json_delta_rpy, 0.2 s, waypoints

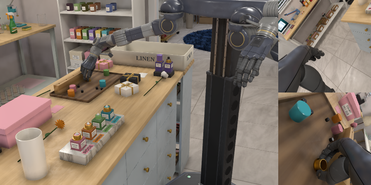R 298 -732 24, 17 -24 -96, 85 53 2, 25, tips 15 25 125, 24 65 126, 6 65 125, -10 40 66, -22 40 59. L 356 399 350, 0 0 -100, -100 0 0, 96, tips 15 12 123, 21 -106 124, 4 -106 125, -13 -107 122, -28 -104 102. Base. Camera 1259 902 737, -59 -70 -40, -75 66 -3

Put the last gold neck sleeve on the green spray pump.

{"right": {"position": {"x": 12.2, "y": 29.2, "z": 100.0}, "rotation": {"roll": 0.5, "pitch": 0.2, "yaw": -0.6}, "grip": 0.08, "thumb": {"thumb_x": 1.5, "thumb_y": 16.0, "thumb_z": -4.5}, "index": {"index_x": -1.3, "index_y": -7.2, "index_z": -2.4}, "middle": {"middle_x": 0.5, "middle_y": -8.0, "middle_z": -3.1}, "ring": {"ring_x": 0.1, "ring_y": -0.1, "ring_z": -6.4}, "little": {"little_x": 0.7, "little_y": 0.1, "little_z": -4.5}}, "left": {"position": {"x": 0.0, "y": 0.6, "z": 0.0}, "rotation": {"roll": 0.0, "pitch": -0.1, "yaw": -0.1}}, "base": {"forward": -0.1, "left": -0.1, "turn_left": 0.0}}
